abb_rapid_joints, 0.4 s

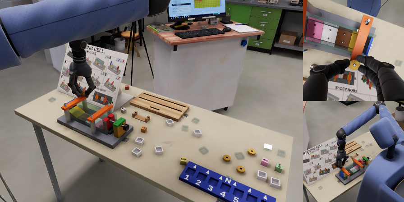R joints 102 31 -113 120 -67 1 77, 626 -80 132, -1 7 -100, -18 98 7, 17, tips 0 -20 175, 15 16 176, -15 23 178. Torso joints 784. Base. Camera -103 -864 727, 75 40 -53, 48 -88 2
MoveAbsJ [102.3,31.4,-112.7,120.2,-67.2,1.4,76.8], vmax, fine, tool0;
g_MoveTo 17.2;
Set_thumb [0.0,-20.2,175.3];
Set_index [15.2,15.9,176.4];
Set_middle [-15.2,23.0,177.8];
Set_torso [784.1];
Set_base [0.0,0.0,0.0];

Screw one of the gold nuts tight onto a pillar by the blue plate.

MoveAbsJ [102.2,31.6,-112.5,120.1,-67.0,1.2,77.0], vmax, fine, tool0;
g_MoveTo 13.8;
Set_thumb [0.0,-21.3,175.3];
Set_index [15.2,17.0,176.5];
Set_middle [-15.2,24.0,177.8];
